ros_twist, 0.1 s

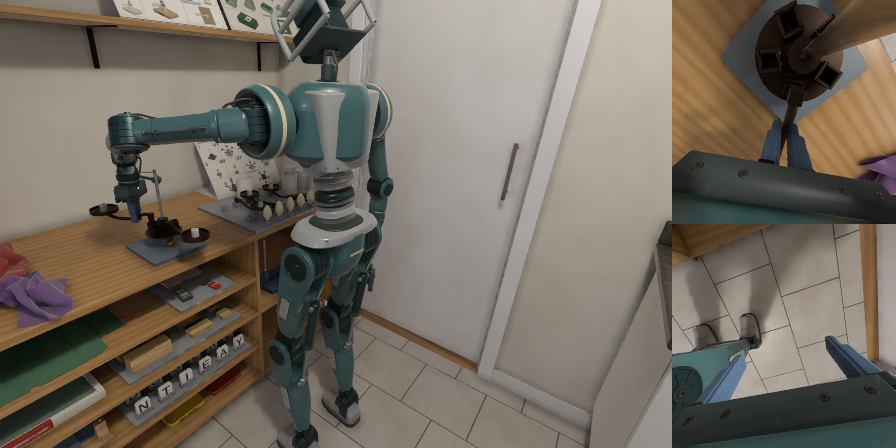R 83 -329 482, 0 0 -100, 0 -100 0, 110. L 536 380 912, 0 0 -100, -65 76 0, 10. Base. Camera -705 787 1421, 60 -69 -41, -74 -67 5

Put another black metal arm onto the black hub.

right_twist: {linear: {x: 0.000, y: 0.000, z: 0.000}, angular: {x: 0.00, y: 0.00, z: 0.00}}
right_gripper: {position: 0.110}
left_twist: {linear: {x: -0.001, y: -0.002, z: -0.025}, angular: {x: 0.00, y: 0.00, z: 0.00}}
left_gripper: {position: 0.000}
cmd_vel: {linear: {x: 0.000, y: 0.000}, angular: {z: 0.00}}
